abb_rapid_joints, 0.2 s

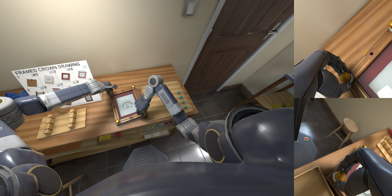R joints 16 25 -35 86 53 -109 -88, 379 -55 856, 0 0 -100, -50 86 -1, 17, tips 15 29 124, 24 61 126, 6 62 125, -10 43 56, -22 41 51. L joints 36 79 -115 79 46 -40 63, 593 159 855, 0 0 -100, -99 13 0, 18, tips 15 -30 124, 24 -63 126, 6 -62 125, -10 -41 57, -22 -42 51. Torso joints 620. Base. Head -13 57. Camera 102 -14 1467, 52 -12 -84, -22 -97 0
T_ROB_R: MoveAbsJ [15.5,24.8,-34.6,86.3,52.9,-108.6,-87.5], vmax, fine, tool0;
T_ROB_R: g_MoveTo 17.3;
T_ROB_R: Set_thumb [14.9,28.7,124.1];
T_ROB_R: Set_index [24.4,60.6,126.1];
T_ROB_R: Set_middle [6.1,61.6,125.1];
T_ROB_R: Set_ring [-9.9,42.6,56.0];
T_ROB_R: Set_little [-21.7,41.3,50.9];
T_ROB_L: MoveAbsJ [35.9,79.3,-114.6,79.0,46.3,-40.1,63.4], vmax, fine, tool0;
T_ROB_L: g_MoveTo 17.7;
T_ROB_L: Set_thumb [15.4,-29.6,124.2];
T_ROB_L: Set_index [23.7,-62.6,125.6];
T_ROB_L: Set_middle [6.1,-62.1,125.4];
T_ROB_L: Set_ring [-10.2,-41.4,56.6];
T_ROB_L: Set_little [-21.9,-41.9,51.3];
Set_torso [619.8];
Set_base [0.0,0.0,0.0];
Set_head [-13.0,57.3];

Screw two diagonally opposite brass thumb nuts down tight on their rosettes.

T_ROB_R: MoveAbsJ [15.4,24.9,-34.5,86.4,53.0,-108.8,-87.3], vmax, fine, tool0;
T_ROB_R: g_MoveTo 2.6;
T_ROB_R: Set_thumb [16.0,38.9,121.3];
T_ROB_R: Set_index [22.8,52.8,123.8];
T_ROB_R: Set_middle [5.9,56.9,123.2];
T_ROB_R: Set_ring [-10.1,43.1,55.8];
T_ROB_R: Set_little [-21.1,40.7,51.4];
T_ROB_L: MoveAbsJ [35.9,84.8,-121.6,76.3,66.0,-24.6,39.3], vmax, fine, tool0;
T_ROB_L: g_MoveTo 2.7;
T_ROB_L: Set_thumb [15.9,-41.0,121.2];
T_ROB_L: Set_index [22.7,-57.2,124.3];
T_ROB_L: Set_middle [5.8,-56.1,123.4];
T_ROB_L: Set_ring [-10.2,-43.4,55.6];
T_ROB_L: Set_little [-21.5,-42.0,50.9];
Set_torso [618.3];
Set_head [-12.9,57.2];
